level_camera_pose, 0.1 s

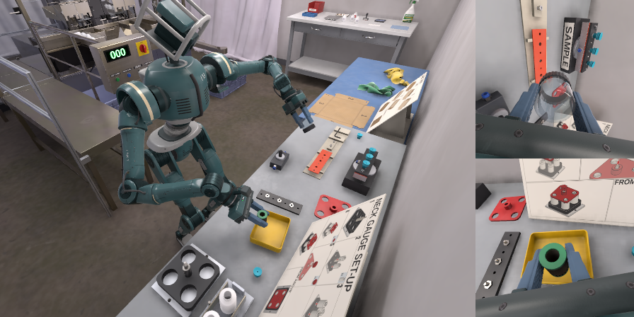R 85 675 476, 79 59 -17, -22 0 -98, 33. L 298 582 910, 50 65 -57, 40 -76 -51, 51. Base. Camera 754, 0 65 76, 100 0 0
R521669369579559483478500402033 L574646478550565443540424449051 B500500500

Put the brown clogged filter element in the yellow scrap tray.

R527674368579558482478500402022 L574646478550565443540424449040
